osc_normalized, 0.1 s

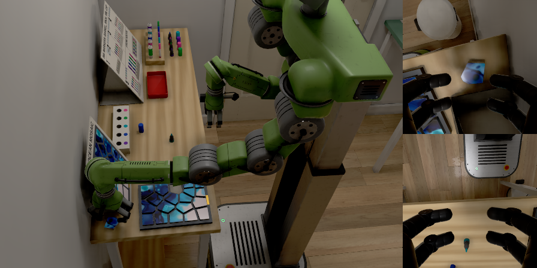R 235 -190 135, 0 0 -100, 1 100 0, 43, tips 18 -30 131, 18 30 131, -18 30 131, -18 -30 131. L 611 164 56, -1 0 -100, 97 -24 -1, 48, tips 19 32 131, 18 -32 130, -18 -32 131, -18 32 130. Base. Camera 430 900 1302, -9 -65 -75, -99 9 4

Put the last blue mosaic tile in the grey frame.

[0.000, 0.000, 0.000, 0.000, 0.000, 0.000, 0.31, 0.000, 0.000, 0.000, 0.000, 0.000, 0.000, 0.000, 0.000, 0.000, 0.000, 0.000, 0.000, 0.013, -0.003, -0.003, 0.005, -0.002, -0.034, 0.24, 0.000, 0.000, 0.000, 0.000, 0.000, 0.000, 0.000, 0.000, 0.000, 0.000, 0.000, 0.000, 0.000, 0.000, 0.000]
